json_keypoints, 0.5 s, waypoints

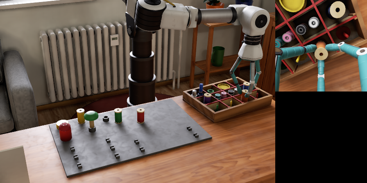R 582 118 905, 2 0 -100, 86 50 2, 22, tips 0 -17 199, 15 8 199, -16 9 199. Base. Camera 1405 -830 1534, -77 44 -46, 50 87 -1
{"arm": {"points": [579.1, 117.9, 1025.1, 563.7, 107.9, 904.7, 600.1, 129.0, 905.6], "thumb": [0.0, -17.0, 198.6], "index": [15.1, 8.3, 199.1], "middle": [-15.6, 9.1, 199.2]}, "base": [0.0, 0.0, 0.000]}

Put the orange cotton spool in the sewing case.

{"arm": {"points": [579.2, 117.3, 1014.0, 563.5, 107.0, 893.5, 601.1, 128.9, 894.6], "thumb": [0.0, -18.2, 198.7], "index": [16.2, 8.5, 199.1], "middle": [-16.9, 9.3, 199.2]}, "base": [0.0, -0.1, 0.000]}
